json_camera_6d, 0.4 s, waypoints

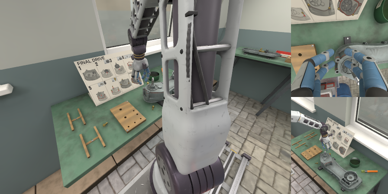R -26 -113 655, 5 68 73, 80 -46 37, 25, tips 18 -21 146, 18 20 146, -18 21 147, -18 -21 147. Base. Head -39 40. Camera 490, 0 -77 -64
{"arm": {"position": [-0.026, -0.113, 0.655], "rotation": [-0.594, -0.571, 0.567, 0.803, -0.464, 0.374], "gripper": 0.025, "thumb": [0.018, -0.021, 0.146], "index": [0.018, 0.020, 0.146], "middle": [-0.018, 0.021, 0.147], "ring": [-0.018, -0.021, 0.147]}, "base": [0.000, 0.000, 0.000], "head": [-0.685, 0.699]}

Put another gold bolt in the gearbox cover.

{"arm": {"position": [-0.088, -0.064, 0.597], "rotation": [-0.948, -0.191, 0.255, 0.302, -0.793, 0.530], "gripper": 0.026, "thumb": [0.018, -0.021, 0.146], "index": [0.018, 0.021, 0.146], "middle": [-0.018, 0.021, 0.147], "ring": [-0.018, -0.021, 0.147]}, "base": [0.000, 0.000, 0.000], "head": [-0.685, 0.699]}
